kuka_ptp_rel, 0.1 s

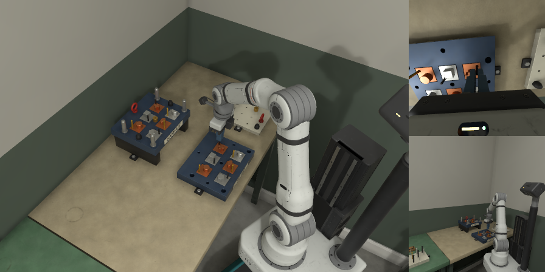R joints 100 14 115 0 51 -32, -20 -441 83, 0 0 -100, -93 -38 0, 5. Torso joints 422. Base. Camera 651 253 1142, -44 -51 -74, -79 61 4

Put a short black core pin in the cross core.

PTP_REL {A1 -0.01, A2 0.33, A3 0.32, A4 0.00, A5 -0.64, A6 0.01}
GRIP(0.0)
